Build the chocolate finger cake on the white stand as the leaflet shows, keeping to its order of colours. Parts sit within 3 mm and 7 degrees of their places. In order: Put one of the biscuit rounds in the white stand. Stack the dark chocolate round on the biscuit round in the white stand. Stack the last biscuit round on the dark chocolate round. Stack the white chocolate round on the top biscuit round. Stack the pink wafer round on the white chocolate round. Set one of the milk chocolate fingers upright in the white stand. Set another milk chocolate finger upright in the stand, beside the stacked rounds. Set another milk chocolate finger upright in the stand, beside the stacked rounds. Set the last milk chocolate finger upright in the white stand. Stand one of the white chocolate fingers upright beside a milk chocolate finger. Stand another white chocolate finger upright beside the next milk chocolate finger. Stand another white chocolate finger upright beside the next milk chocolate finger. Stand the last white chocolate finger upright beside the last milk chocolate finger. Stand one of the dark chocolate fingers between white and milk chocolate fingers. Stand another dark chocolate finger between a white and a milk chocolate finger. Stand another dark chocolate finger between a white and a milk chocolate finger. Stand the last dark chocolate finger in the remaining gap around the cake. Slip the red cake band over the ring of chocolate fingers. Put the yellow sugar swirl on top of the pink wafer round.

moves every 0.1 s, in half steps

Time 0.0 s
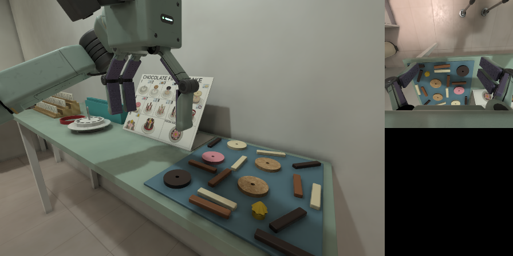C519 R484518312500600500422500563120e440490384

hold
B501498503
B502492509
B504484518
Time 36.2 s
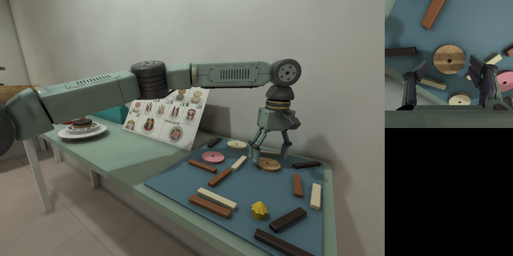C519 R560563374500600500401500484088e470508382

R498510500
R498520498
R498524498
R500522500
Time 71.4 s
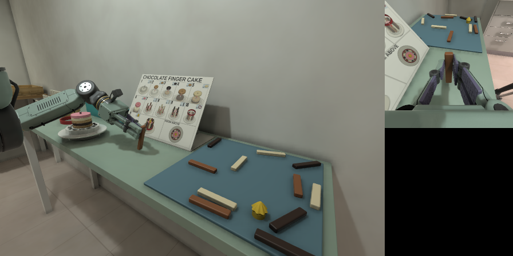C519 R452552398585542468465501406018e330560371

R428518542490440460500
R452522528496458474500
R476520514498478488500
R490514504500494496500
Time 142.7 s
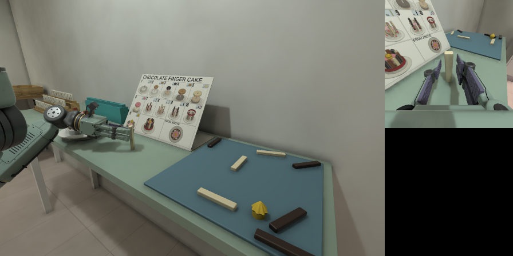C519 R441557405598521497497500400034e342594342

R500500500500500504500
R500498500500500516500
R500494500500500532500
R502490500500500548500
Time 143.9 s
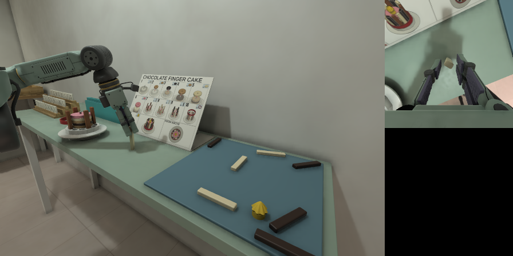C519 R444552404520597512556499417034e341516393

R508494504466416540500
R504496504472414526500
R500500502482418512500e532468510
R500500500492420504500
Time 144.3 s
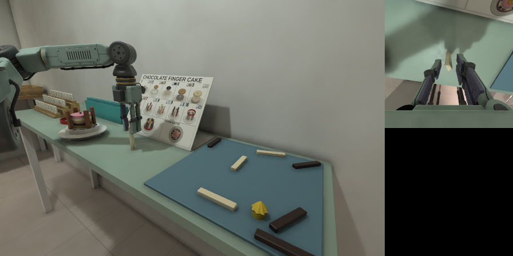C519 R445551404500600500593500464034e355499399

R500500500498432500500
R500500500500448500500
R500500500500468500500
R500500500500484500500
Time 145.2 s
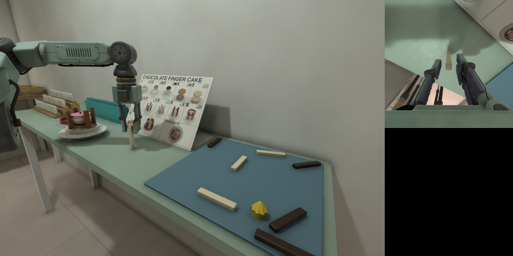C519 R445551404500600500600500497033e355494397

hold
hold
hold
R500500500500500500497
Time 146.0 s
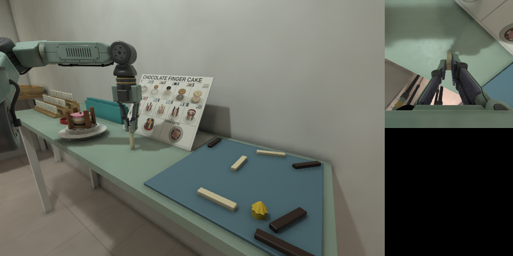C519 R445551405500600500600500497012e355494397

R472462518
R442432538500502500500
R414420559500504500500
R396440569
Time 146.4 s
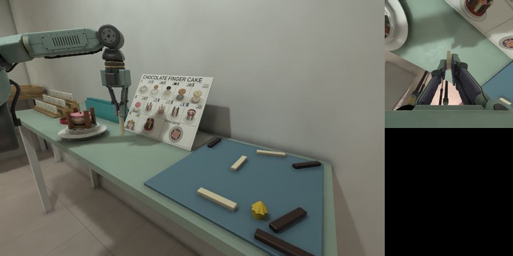C519 R434539412500600500600500496012e348494391

R390470573500504500500
R386490577500504502500
R390500573500504502500e460502456
R392504571500504502500e466498458
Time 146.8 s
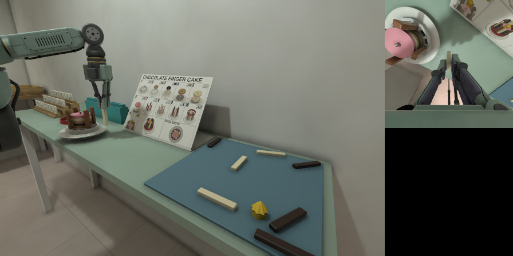C519 R409535429501600499600499493012e337498382

R408502559
R438502538
R466502520
hold
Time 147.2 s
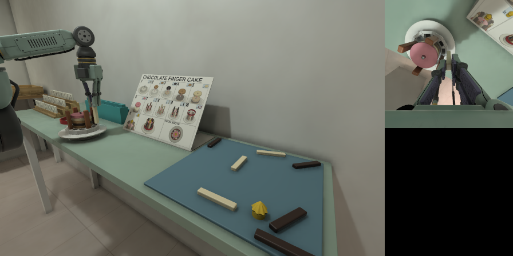C519 R397535437500600499600500492012e333499378

R496500502
hold
hold
R496500500
R492502502
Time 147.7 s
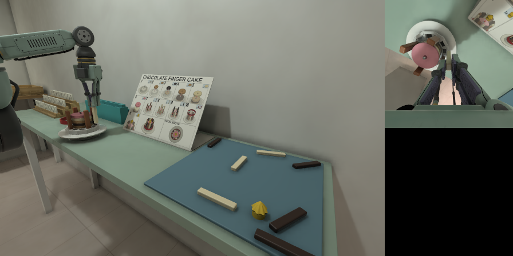C519 R396535437500600500600500492012e333499378

R482504502
R478508504
R484518502
R492528502
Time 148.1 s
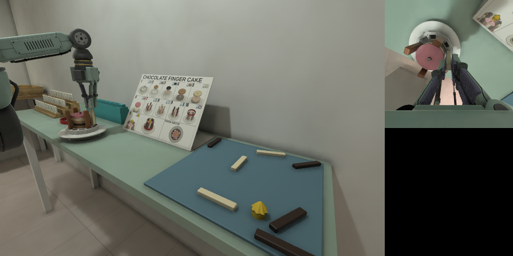C519 R393538437500600500600500492012e331500377

R498532500
R500532500e496500494
R500524500e498486490
R500512500e500482490
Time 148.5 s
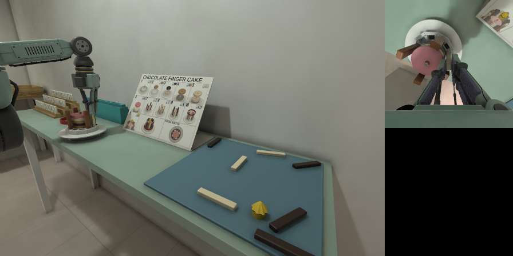C519 R393544437500600499600500492012e330501375

Re502486494
hold
hold
hold
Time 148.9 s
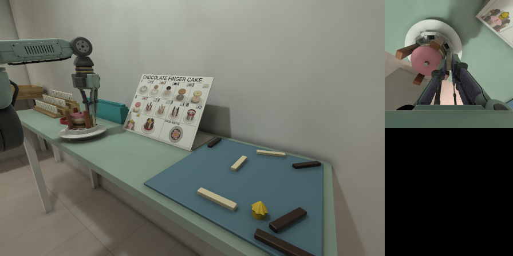C519 R393544437500600499600500492011e330499375

R500502500500500500510
hold
hold
hold
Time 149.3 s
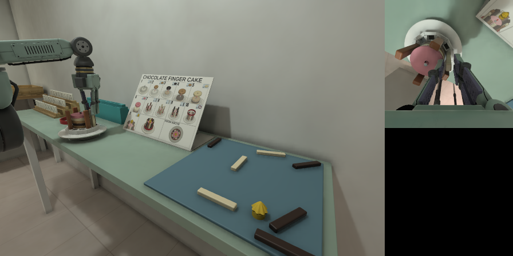C519 R393544437500600499600500492022e330499375

R498492500
R500480500
R502460500
R506442498500504500500
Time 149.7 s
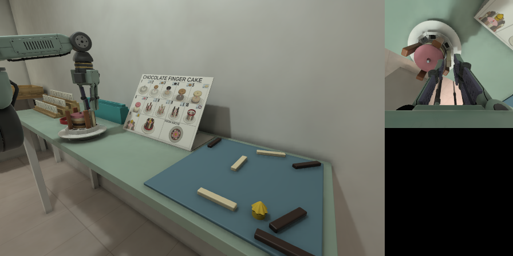C519 R393538437500600500600500492022e331497375

R524446490500518500512
R552470476498538500500
R584500463496560500500
R602516455496574502500
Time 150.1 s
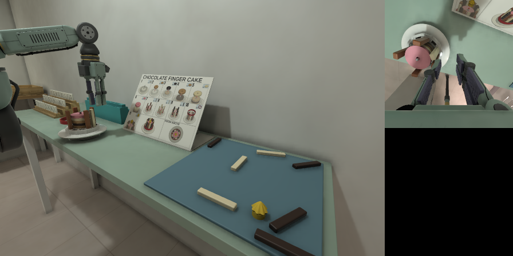C519 R405533432499600498592500461034e335494378

R616522449496584502500
R616524447496586502500
R618526447496588504500
R616526449496584504500
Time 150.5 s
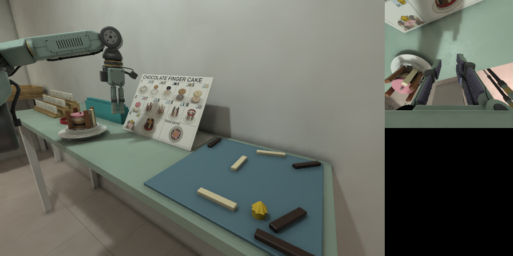C519 R430538420494600498552501415034e347497392

R616524447496584504500
R618524447496586502500
R616524447498584502500
R616524447500584504500e608492543
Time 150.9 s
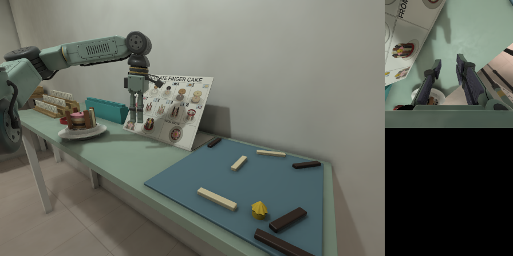C519 R454544409491600500493499400034e368499406

R616524445502586504500e614480531
R616524445502586502500
R616524445502586502500
R618526447502586502500
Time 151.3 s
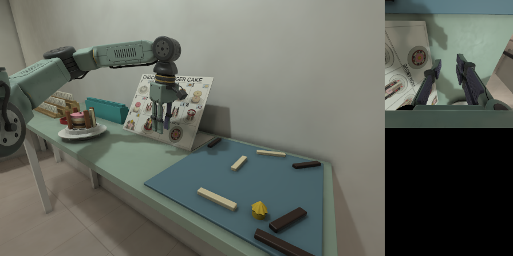C519 R478549397490599508436499423034e393498412

R618524447504586502500
R616524445504588500500
R616524447504586500500
R616524447504586500500
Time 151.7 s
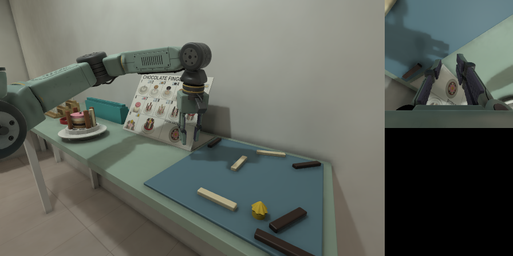C519 R502554386495599515403499476034e418501411

R616526447504586498500
R614524449504586496500
R608524453504582496500
R602522455504576496500
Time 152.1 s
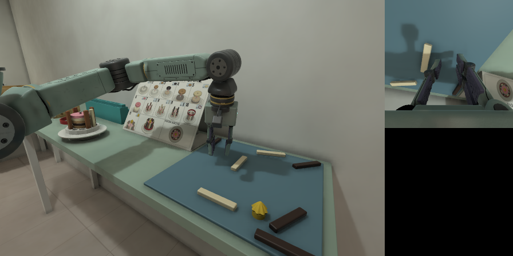C519 R525559375506598518407499536034e439505406

R580520465504560496500
R550510482502536496500
R524506494500518496500
R508502500
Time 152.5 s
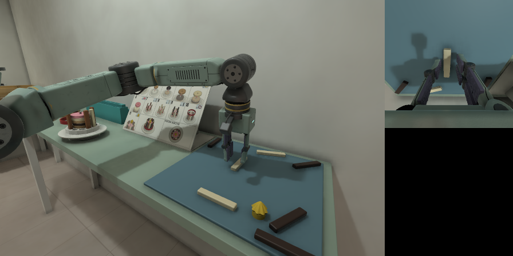C519 R534561370511598517418500557034e447508402

hold
hold
R502510500500504500500
R506520498500506500500
R506528498500506500500
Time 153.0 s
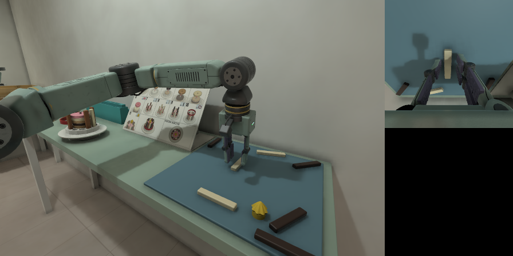C519 R534563370512598516419500559034e447509402

R502524500
R500516500
hold
hold
R500500500500500500481
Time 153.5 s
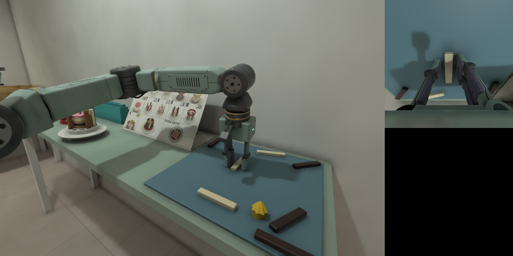C519 R535567370512598516420500560034e447511403

hold
hold
hold
hold
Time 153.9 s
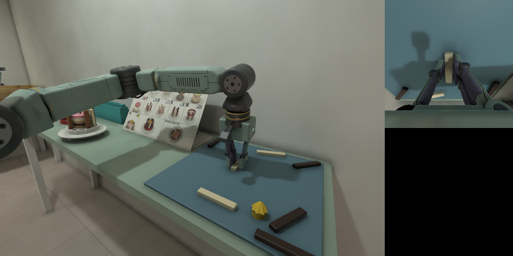C519 R535567370512598516420500560019e447511403

hold
hold
R500500500500500500496
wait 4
R494492502500496500500
R484478506500488500500
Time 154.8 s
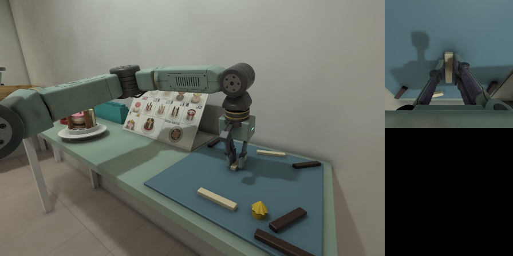C519 R534565370512598517419500558018e447510403

R462452514500472500500
R438432522500456500500
R414430531500440500500
R402446537500432502500e432466520
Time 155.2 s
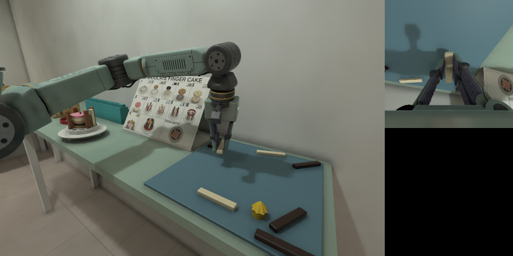C519 R520553376507598520404501528018e438503405

R396470539498426502500
R396490539496426502500
R394498541484426500500
R392500545466426494500
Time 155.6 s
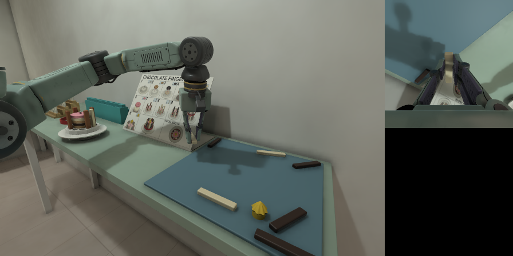C519 R499550384498599513403501476018e421500411

R388502549444426480500
R388504549432428466500
R388504545432430454500
R388504543436432444500
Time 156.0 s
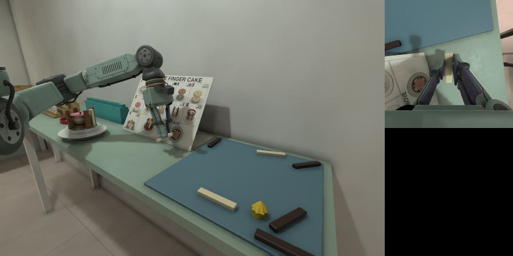C519 R478551393521595477424501435018e379520414

R394504537446436438500
R396506535454436434500
R400508531464440432500e367706317
R406510527472442432500
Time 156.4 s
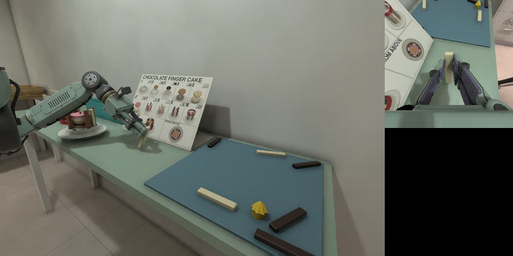C519 R454552401578556473467501406018e341560386

R414510523480448436500
R430514518488456446500
R448516514496466460500
R472516508498482478500
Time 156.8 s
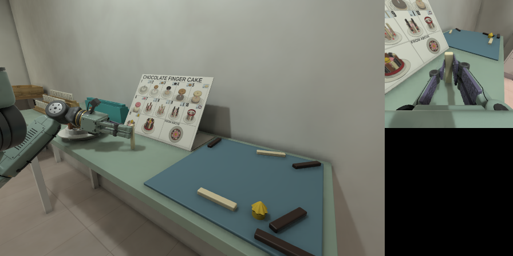C519 R442555404597524494494500400018e342593347

R488514504500494492500
R498510502
hold
hold
R500504500500500502516
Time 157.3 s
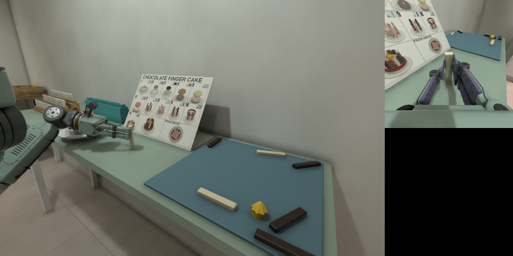C519 R440556405598520497497500400018e345597342

hold
hold
hold
hold
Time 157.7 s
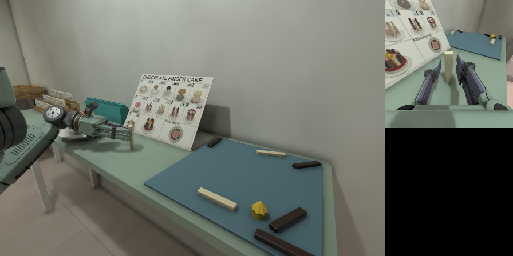C519 R440557405598521497497500400034e345597342

hold
hold
R500498500500500504500
R502496500500500516500
R502494500500500532500
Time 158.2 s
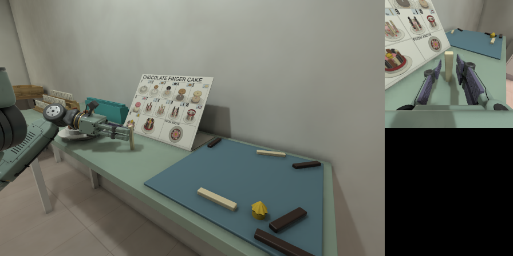C519 R440556405597523497497500400034e342594344

R502492500500498548500
R504490498500498560500
R506488498498488566500
R508488498496474568500
